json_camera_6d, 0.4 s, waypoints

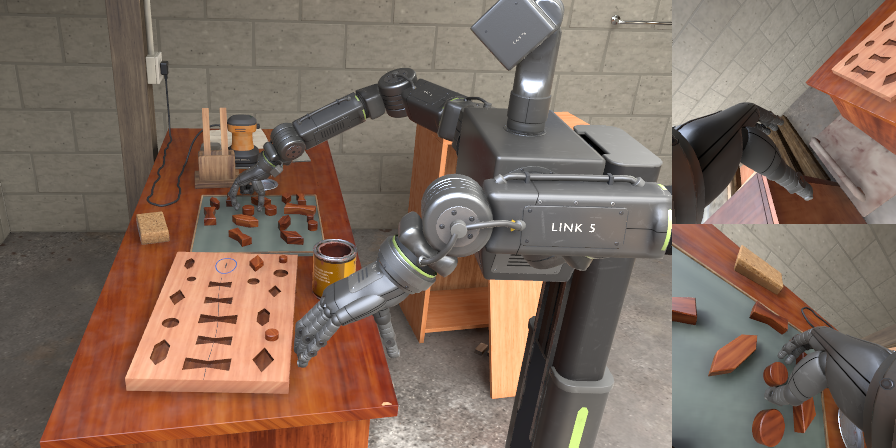R -219 -45 1635, -4 89 45, -98 -12 14, 43, tips 12 12 105, 20 67 106, 5 67 105, -9 34 55, -18 33 50. L 14 140 732, -4 90 44, 100 3 3, 81, tips 13 10 103, 18 -89 104, 3 -90 105, -11 -90 102, -24 -88 86. Base. Camera 720, 4 -90 -44
{"right": {"position": [-0.219, -0.045, 1.635], "rotation": [-0.175, 0.437, -0.882, -0.984, -0.117, 0.138], "gripper": 0.043, "thumb": [0.012, 0.012, 0.105], "index": [0.020, 0.067, 0.106], "middle": [0.005, 0.067, 0.105], "ring": [-0.009, 0.034, 0.055], "little": [-0.018, 0.033, 0.050]}, "left": {"position": [0.014, 0.140, 0.732], "rotation": [-0.013, -0.443, 0.897, 0.999, 0.029, 0.028], "gripper": 0.081, "thumb": [0.013, 0.010, 0.103], "index": [0.018, -0.089, 0.104], "middle": [0.003, -0.090, 0.105], "ring": [-0.011, -0.090, 0.102], "little": [-0.024, -0.088, 0.086]}, "base": [0.000, 0.000, 0.000]}

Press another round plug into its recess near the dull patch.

{"right": {"position": [-0.219, -0.044, 1.635], "rotation": [-0.176, 0.436, -0.882, -0.983, -0.117, 0.138], "gripper": 0.030, "thumb": [0.012, 0.019, 0.105], "index": [0.020, 0.060, 0.106], "middle": [0.005, 0.061, 0.105], "ring": [-0.009, 0.034, 0.054], "little": [-0.018, 0.033, 0.050]}, "left": {"position": [0.014, 0.140, 0.732], "rotation": [-0.013, -0.444, 0.896, 0.999, 0.029, 0.028], "gripper": 0.081, "thumb": [0.013, 0.010, 0.103], "index": [0.018, -0.089, 0.104], "middle": [0.003, -0.090, 0.105], "ring": [-0.011, -0.090, 0.102], "little": [-0.024, -0.088, 0.086]}, "base": [0.000, 0.000, 0.000]}
